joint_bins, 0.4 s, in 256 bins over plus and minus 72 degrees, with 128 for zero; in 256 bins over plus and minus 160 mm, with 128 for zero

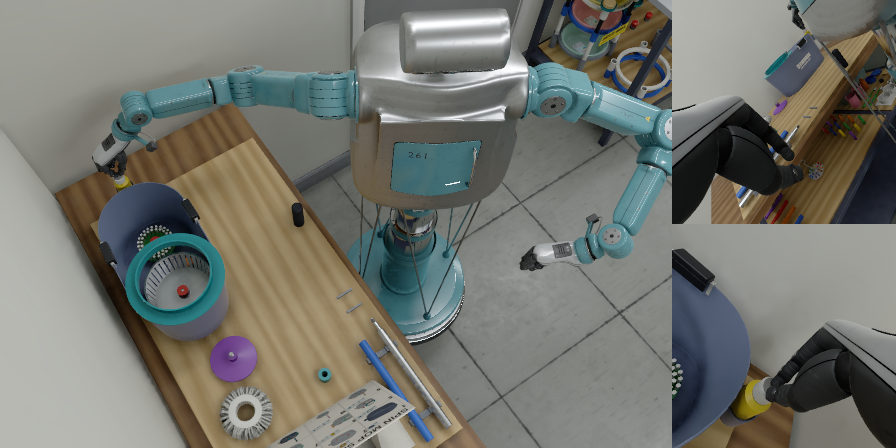R joints -44 38 81 74 55 -59 -4, 22 -812 246, 2 -4 -100, 42 -91 4, 0, tips 15 39 125, 17 52 125, 6 44 74. L joints 12 72 -40 110 125 -49 -88, 300 241 208, 1 -34 -94, -7 94 -34, 2, tips 15 -34 124, 16 -59 125, 6 -44 74. Torso joints 465. Base. Camera 979 -224 1775, -46 -1 -89, 2 100 -2

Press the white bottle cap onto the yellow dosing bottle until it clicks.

131 128 125 122 128 132 125 0 128 131 126 128 124 126 128 128 126 129 128 127 129 127 128 130 6 128 128 128 128 128 128 128 128 128 128 128 128 128
